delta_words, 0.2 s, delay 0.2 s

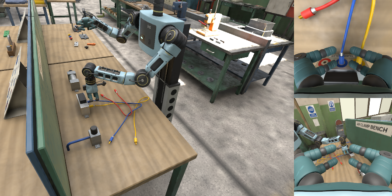R -391 358 1241, 22 7 -97, -97 14 -21, 25, tips 19 -21 109, 19 21 109, -19 21 109, -19 -21 109. L -291 705 877, -2 100 1, 45 2 -89, 26, tips 19 21 109, 19 -21 109, -19 -21 109, -19 21 109. Base. Camera 757, 5 60 80, 100 -8 0

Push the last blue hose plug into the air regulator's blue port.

R right 1 open 1t500501500i500500500m500500500r500500500 L right 33 up 24 near 25 tipnear 1 ccw 9 tipleft 15 open 1t500500500i500500500m500500500r500500500
